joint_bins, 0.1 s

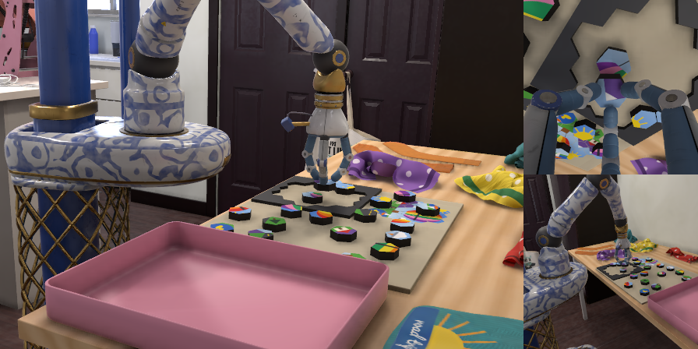R joints -128 -45 -126 116 -52 47 -53, 470 -65 65, 1 0 -100, 6 100 0, 27, tips 0 -21 146, 19 11 146, -19 11 146. Torso joints 535. Base. Camera 565 -1330 382, -18 95 -24, 98 19 3

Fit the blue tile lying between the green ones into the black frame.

121 124 132 129 122 130 155 22 128 128 128 128 128 128 128 128 128 128 128 128 128
